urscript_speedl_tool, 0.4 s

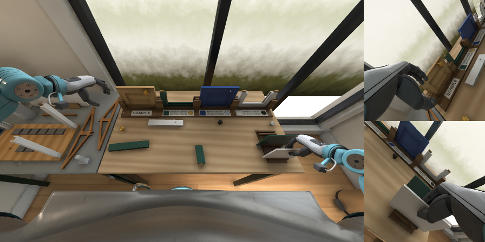R 485 524 191, 1 100 0, 1 0 100, 1, tips 15 38 124, 24 54 126, 6 55 125. L -340 370 369, 8 98 19, -37 20 -91, 49, tips 15 -15 124, 24 -79 126, 6 -78 125. Base. Head 0 56. Camera 632, 0 83 56, 100 0 0

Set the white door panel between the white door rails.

speedl(in_tool([-0.001, -0.001, -0.095, 0.00, 0.00, 0.00]), a=5) # right
rq_move(255) # right
set_thumb([0.000, 0.000, 0.000]) # right
set_index([0.000, 0.000, 0.000]) # right
set_middle([0.000, 0.000, 0.000]) # right
speedl(in_tool([0.000, 0.000, 0.000, 0.00, 0.00, 0.00]), a=5) # left
rq_move(126) # left
set_thumb([0.000, 0.000, 0.000]) # left
set_index([0.000, 0.000, 0.000]) # left
set_middle([0.000, 0.000, 0.000]) # left
set_base([0.000, 0.000, 0.000])
set_head([0.00, 0.00])
